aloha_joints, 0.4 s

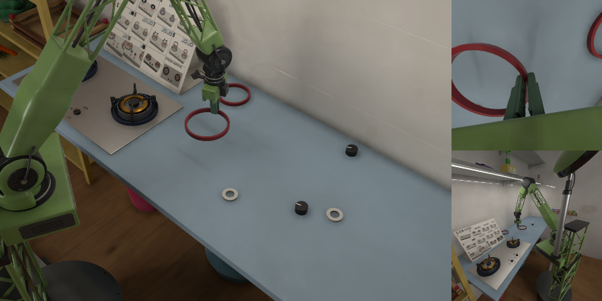R joints -12 36 122 1 22 53, 706 134 964, 0 1 -100, 67 74 1, 7. Torso joints 698. Base. Camera 249 -1117 2077, 27 67 -70, 93 -37 0
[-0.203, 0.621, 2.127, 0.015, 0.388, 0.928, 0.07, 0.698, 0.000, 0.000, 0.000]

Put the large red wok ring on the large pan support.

[-0.207, 0.621, 2.122, -0.021, 0.402, 0.966, 0.00, 0.699, -0.013, 0.024, 0.133]
